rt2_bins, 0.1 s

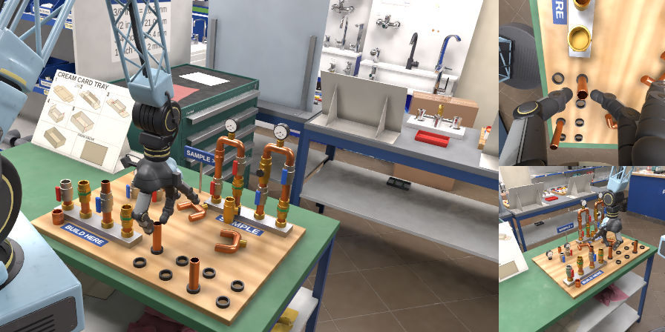R 511 233 112, 0 0 -100, 95 31 0, 31, tips 0 -29 175, 30 121 161, 0 26 177, -30 124 157. Base. Camera -1 -558 718, 65 63 -42, 72 -69 9

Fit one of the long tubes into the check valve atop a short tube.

0 128 128 126 128 128 128 208 128 132 127 128 128 128 128 122 126 128 126 129 128 128 128
